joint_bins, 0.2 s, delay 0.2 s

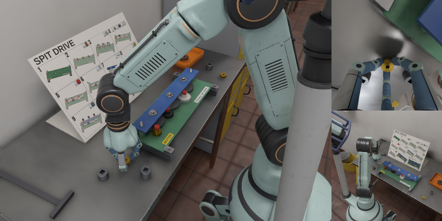R joints -30 9 116 -8 46 -150, 341 199 882, -1 -1 -100, -100 -9 1, 22, tips 0 -17 146, 18 10 147, -17 10 146. Torso joints 164. Base. Camera 9 547 1499, 36 -65 -67, -87 -50 1

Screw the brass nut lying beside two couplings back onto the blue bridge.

136 114 125 131 143 122 14 128 128 128 128 128 128 128 128 128 128 128 128 128
